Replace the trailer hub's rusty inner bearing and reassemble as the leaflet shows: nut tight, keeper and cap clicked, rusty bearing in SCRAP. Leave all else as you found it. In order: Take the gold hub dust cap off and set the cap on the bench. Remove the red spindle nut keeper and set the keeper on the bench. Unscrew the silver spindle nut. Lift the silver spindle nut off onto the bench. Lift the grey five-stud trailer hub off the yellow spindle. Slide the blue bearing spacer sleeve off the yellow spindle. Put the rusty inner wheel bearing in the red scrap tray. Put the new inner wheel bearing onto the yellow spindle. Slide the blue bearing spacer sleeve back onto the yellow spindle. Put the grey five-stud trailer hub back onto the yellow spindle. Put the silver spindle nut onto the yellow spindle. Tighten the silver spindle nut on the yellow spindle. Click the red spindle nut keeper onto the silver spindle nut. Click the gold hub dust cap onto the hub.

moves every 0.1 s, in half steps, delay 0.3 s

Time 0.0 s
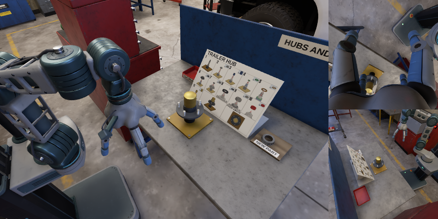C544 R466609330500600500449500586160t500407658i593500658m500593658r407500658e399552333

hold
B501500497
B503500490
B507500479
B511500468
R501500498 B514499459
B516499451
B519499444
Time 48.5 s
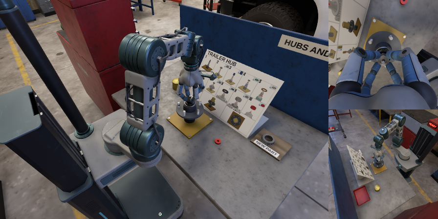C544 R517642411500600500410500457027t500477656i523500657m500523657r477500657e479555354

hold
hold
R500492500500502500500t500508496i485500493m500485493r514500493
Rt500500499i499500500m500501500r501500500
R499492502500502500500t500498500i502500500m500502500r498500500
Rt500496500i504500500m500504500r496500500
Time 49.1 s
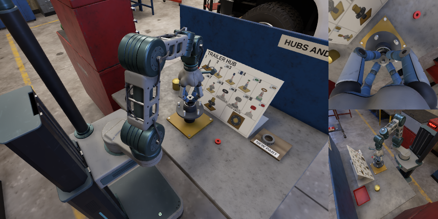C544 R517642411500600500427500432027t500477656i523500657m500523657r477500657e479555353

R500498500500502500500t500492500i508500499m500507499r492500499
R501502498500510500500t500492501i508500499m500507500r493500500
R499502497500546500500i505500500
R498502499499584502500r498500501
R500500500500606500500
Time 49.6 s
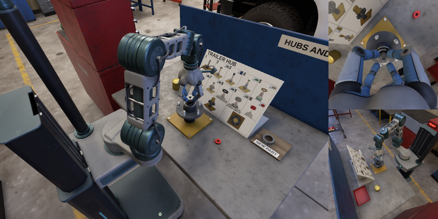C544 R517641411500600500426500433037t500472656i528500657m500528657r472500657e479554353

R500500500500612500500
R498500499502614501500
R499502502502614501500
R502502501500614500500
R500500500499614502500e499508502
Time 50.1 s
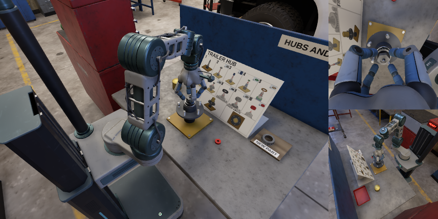C544 R517641411501600500400501498047t500467657i534500657m500533657r467500658e479554353

R500500500499614502500
R498500499500614500500
R502500501500614500500
R500500500500614500500
R498500499500614500500
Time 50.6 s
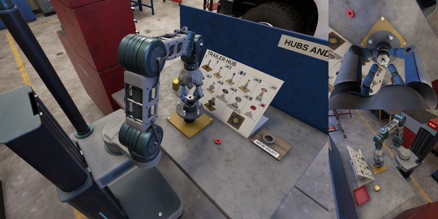C544 R517642411500600500447500585047t500467657i534500657m500533657r467500658e479555353

R500500500500614500500
R502500501502614501500
R500500500502614501500
R500500500500614500500e496506499
R500500500500614500500
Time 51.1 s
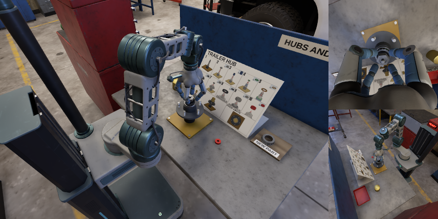C544 R517642411500600500546500589047t500467657i534500657m500533657r467500658e479555353

R498500499500614500500
R500502500500614500500
R500502500500614500500
R500500500500614500500
R500500500500614500500
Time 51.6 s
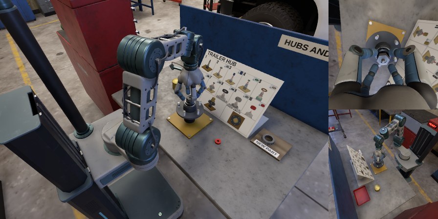C544 R516642411500600500600500506047t500467657i534500657m500533657r467500658e479556353

R500500500500614500500
R500500500501614498500e495504497
R500500500501614498500
R500500500500614500500
R500500500502606501500
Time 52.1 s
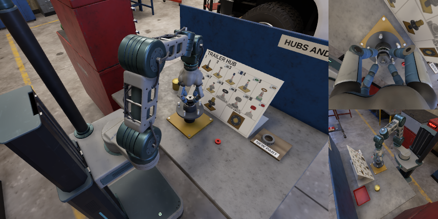C544 R517642411500600499556500417047t500467657i534500657m500533657r467500658e479556354

R500500500500568500500
R500498500500528500500
hold
R500500500
hold
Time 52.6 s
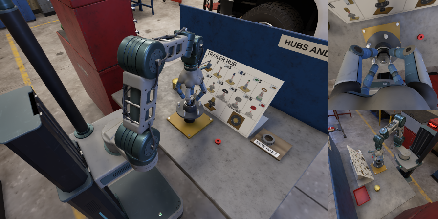C544 R517642411500600500469500405047t500467657i534500657m500533657r467500658e479556353

hold
R500500500500498500500t500505500i494500500m500495500r506500500
Rt500511500i488500500m500489500r512500500
R500500500500498500500t500511500i488500500m500489500r512500500
Rt500510500i489500500m500489500r511500500
Rt500503498i493500497m500494497r506500497
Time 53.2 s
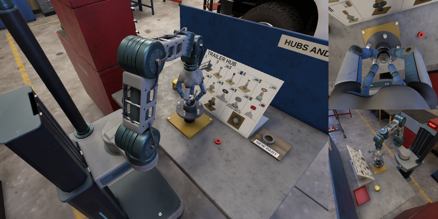C544 R517642411500600500467500405045t500468657i532500657m500532657r468500658e479556353

R500502500500492500500t500510494i482500490m500482490r517500490
R500502500500454500500t500517489i472500482m500472483r527500482
R500500500500414500500t500512493i480500488m500480489r520500488
R500498500500392500500i480500489r520500489e497504501
R500496500500388500500t500513494i477500488m500478488r522500488
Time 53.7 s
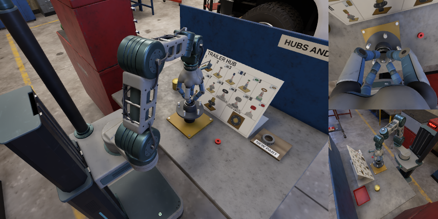C544 R517642411500600500470500405030t500476657i524500658m500525657r477500658e479556353

R500496500500386500500t500515493i475500486m500475486r525500486
R502496501500386500500t500516492i473500485m500474485r526500485
R502496501502386501500
R502496501502386501500
R502496501500386500500
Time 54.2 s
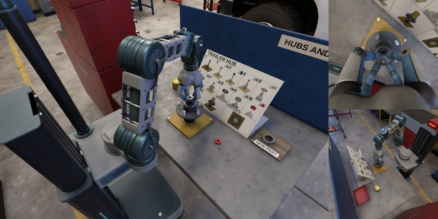C544 R516642411500600499557500418028t500477656i523500657m500524656r477500657e479556354

R502496501501386498500
R502494501500386500500
R501494503500384500500
R501494503500384500500
R501494503500386500500e497504498
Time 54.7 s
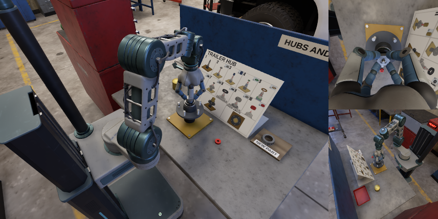C544 R517642411500600500600500506028t500477656i523500657m500524656r477500657e479555353

R501494503500386500500
R499494502500386500500
R501494503500386500500
R499494502500386500500
R499494502500386500500
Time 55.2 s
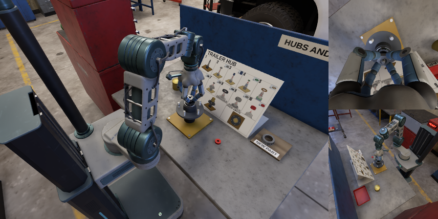C544 R517642411500600500545500589028t500477656i523500657m500524656r477500657e479556353

R499494502500384500500
R499494502500384500500
R499492502501386498500
R499492502501386498500
R499492502500386500500
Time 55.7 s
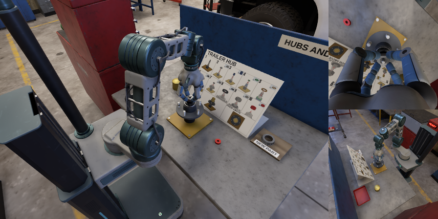C544 R517642411500600500447500585028t500477656i523500657m500524656r477500657e479555353

R499492502500386500500
R499492502500386500500
R499492502501386498500
R500492500501392498500
R500492500500430500500
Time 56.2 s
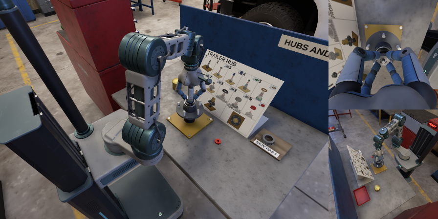C544 R517642411500600500400500497028t500477656i523500657m500524656r477500657e480554353

hold
hold
R500492500501500498500
hold
hold
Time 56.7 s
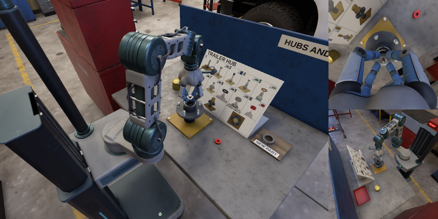C544 R517642411500600500427499432028t500477656i523500657m500524656r477500657e480554354

Rt500508496i486500493m500486493r514500493
R500492500500502500500t500501500i501500500m500500501r501500500
Rt500498500i502500500m500502500r498500500
R500494500500502500500t500496500i504500500m500503500r496500500
Rt500492500i507500500m500506499r492500500
R498502499500508500500t500493501i507500500m500507500r492500500
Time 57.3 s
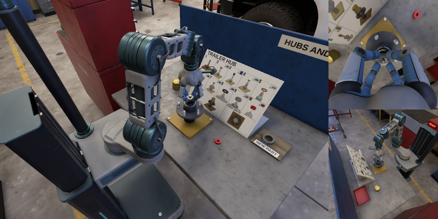C544 R517642411500600500427500432030t500476656i524500657m500525657r477500657e479554353

R498502499500544500500t500495501m500505500
R498502499500586500500e496506499
R500500500500608500500
R498500499500612500500
R502500501502614501500t500499500
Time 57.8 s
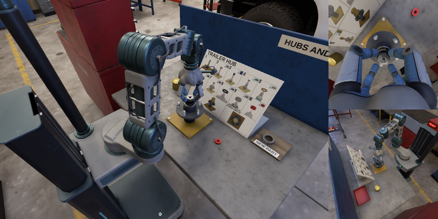C544 R517641411500600500418500443046t500468657i532500657m500533657r468500657e479554353

R502502501502614501500
R500500500500614500500
R500500500499614502500
R500500500499614502500
R500500500500614500500e497504498
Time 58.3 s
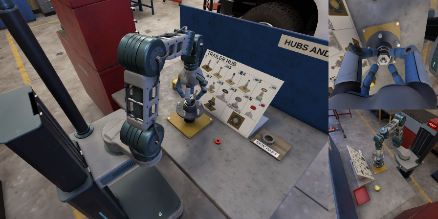C544 R517641411500600501408500538048t500467657i533500657m500533657r467500657e479554353

R500500500500614500500
R498500499500614500500
R500500500502614501500
R500500500502614501500
R500500500500614500500
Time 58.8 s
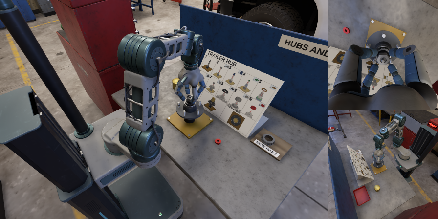C544 R517641411500600500486500599048t500466657i533500657m500534657r467500657e479555353

R500500500500614500500e497506501
R500500500500614500500
R499500497500614500500
R502502501500614500500
R502502501502614501500
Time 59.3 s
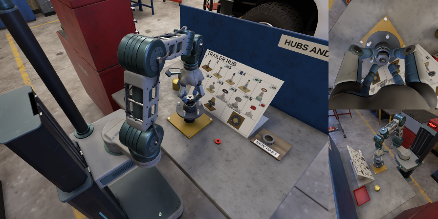C544 R517642411500600500578500563048t500466657i533500657m500534657r467500657e479555353

R500500500502614501500
R500498500500614500500
R500500500500614500500e496506499
R498500499500614500500
R498500499500614500500
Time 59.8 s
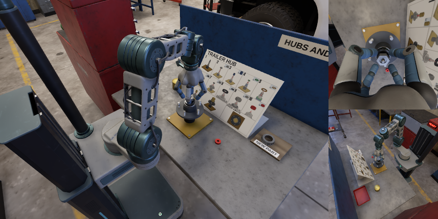C544 R517642411500600500594500465048t500466657i533500657m500534657r467500657e479555353

R502500501500614500500
R502502501500614500500
R498500499500606500500
R500500500500568500500
R500500500500528500500
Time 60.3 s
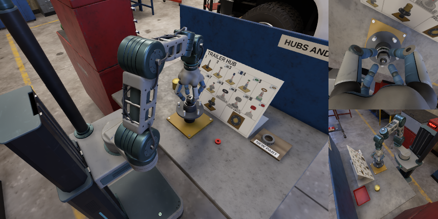C544 R517642411500600500518500402048t500466657i533500657m500534657r467500657e479556353

hold
hold
hold
R500500500500498500500t500511500i489500500m500489500r511500500
hold
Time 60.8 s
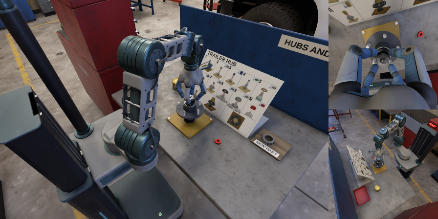C544 R517642411500600500467500406048t500466657i533500657m500534657r467500657e479556353

R500500500500498500500t500511500i489500500m500489500r511500500
Rt500500499i499500499m500499499r501500499
R500500500500498500500t500506497i488500494m500490495r512500494
R500500500500490500500t500513492i477500487m500479488r523500487
R500498500500454500500t500517491i472500484m500474485r528500484
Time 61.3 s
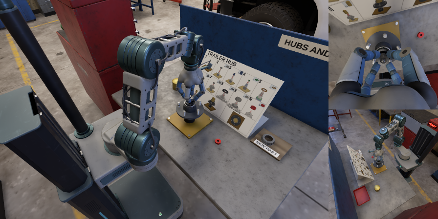C544 R517642411500600500468500405030t500476658i525500658m500525658r475500658e479556353

R500498500500416500500
R500496500501394498500r526500485
R500496500501388498500i474500485e496504499
R500496500500386500500
R500496500500386500500
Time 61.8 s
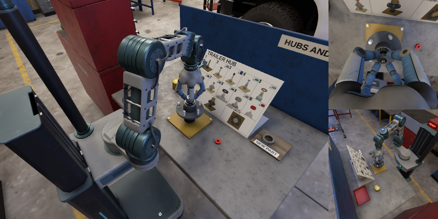C544 R517642411500600500509500400027t500477656i524500656m500523656r477500656e479556353

R502496501500384500500
R502494501500384500500
R502494501500386500500
R502494501500386500500
R501494503500386500500
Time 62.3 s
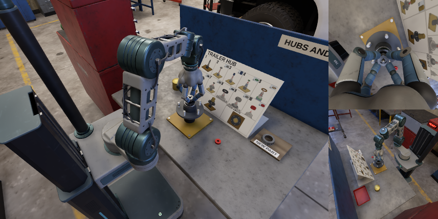C544 R517642411500600500590500457027t500477656i524500656m500523656r477500656e478556353

R501494503500386500500
R501494503500386500500
R501494503500386500500
R501494503500386500500
R499494502500386500500e497504498
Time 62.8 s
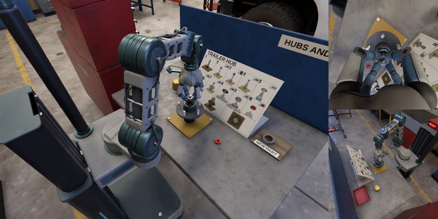C544 R517642411500600500583500555027t500477656i524500656m500523656r477500656e479555353

R499494502500384500500
R499494502500384500500
R499494502500386500500
R499492502500386500500
R499492502500386500500
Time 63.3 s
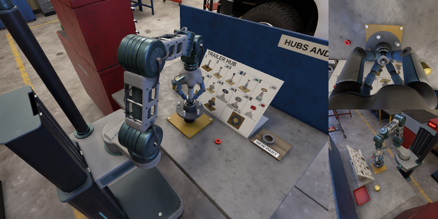C544 R517642411500600500495500600027t500477656i524500656m500523656r477500656e479555353

R499492502500386500500
R499492502501386498500
R499492502501384498500
R500498500500384500500
R500500500499386502500
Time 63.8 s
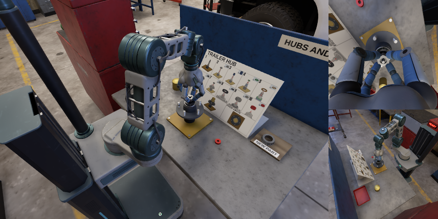C544 R517642411500600500412500547027t500477656i524500656m500523656r477500656e479555353

R500500500500386500500
R500500500500394500500
R500500500500432500500
R500500500500474500500
hold
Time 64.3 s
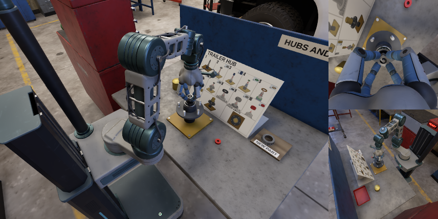C544 R517641411500600500414500448027t500477656i524500656m500523656r477500656e479554353

hold
R500478500500506500500
R497456501500514500500
R488448507500520500500
R477454516500524500500
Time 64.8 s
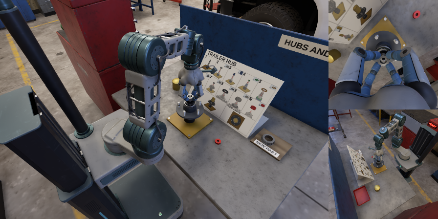C544 R517641411500600500427500432027t500477656i524500656m500523656r477500656e479554353

R459472532500528500500
R441490544500530500500
R425500553499534502500
R418500560499536502500e496506531
R415504561500538500500t500514493r526499485
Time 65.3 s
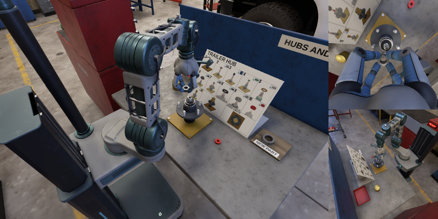C544 R510630416500600501414501449027t500477656i524500656m500523656r477500656e478553352

R417510558500538500500
R427520554500538500500
R439532548502538501500
R449544536502540501500
R458556530501540503500
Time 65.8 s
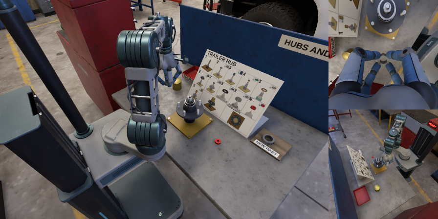C544 R489632431501600500402501480027t500477656i524500656m500523656r477500656e477554360

R470570523501538503500
R479582517502538501500
R487592508500538500500e491524535
R495600504500538500500
R500604500502538501500
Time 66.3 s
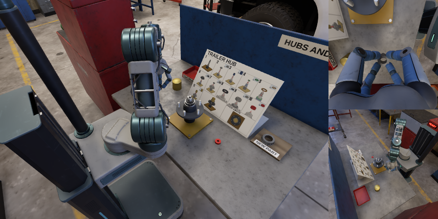C544 R478646440500600500401500515027t500477656i524500656m500523656r477500656e476556371

R503600499503536499500
R502582497501530498500
R501560498500522500500
R500540500502512501500
R502526501
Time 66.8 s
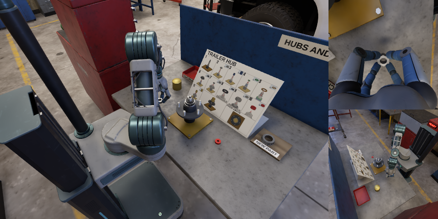C544 R477673440500600500412500547027t500477656i524500656m500523656r477500656e475563382

R501512498
R501504498
hold
hold
R500500500t500507497i486500493m500487494r514500493
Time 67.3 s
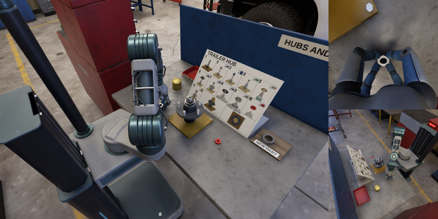C544 R477681440500600500415500553027t500477656i524500656m500523656r477500656e475567387

Rt500501500i499500500m500501500r499500500
Rt500498500i502500500m500502500r498500500
Rt500496500i504500500m500504500r496500500
Rt500493500i507500500m500506500r494500500
Rt500492501m500507501r493500501
Rt500495501i505500501
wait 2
Rt500499500
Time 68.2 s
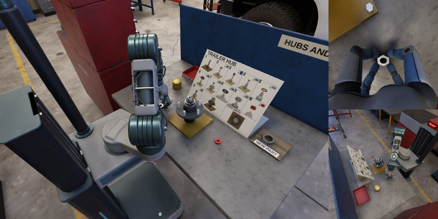C544 R477681440500600500415500553042t500469656i531500657m500530656r469500657e475567387

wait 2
R500474500500506500500t500488500i512500500m500513500r488500500
R500446500500512500500t500476500i524500500m500525500r476500500
R500418500500518500500t500467500i534500500m500534500r466500500
R500402500498524499500t500464500i538500500m500537500r462500500e495474453
R500390500498528499500t500467500i538500499m500537499r463500499e495476453
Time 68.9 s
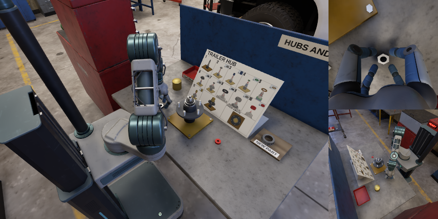C544 R477677440500600500417500556060t500460657i539500658m500539657r461500658e475566386

R502388497500528500500t500477500e498476453
R513390492499530502500m500514499e503478456
R527396482499532502500
R547408467499534502500i501500500r498500500
R563426453498536499500
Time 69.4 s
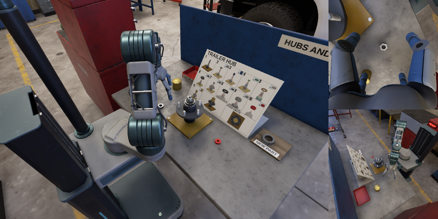C544 R477651440500600501432500573160t500410658i589500658m500589657r412500658e474559374

R577452444498536499500
R586474437500532500500
R591488434499530502500
R591496434497528501500
R581500441498524499500
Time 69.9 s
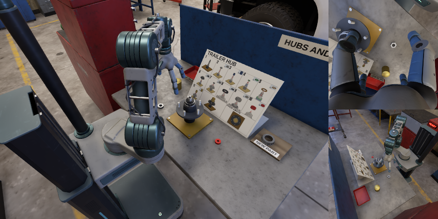C544 R492632429500600501458500591160t500408658i592500657m500592657r408500657e476555360

R571504449499522497500
R553518461500520500500
R536540476500520500500
R517564490498520499500
R505582496498522499500e506516516
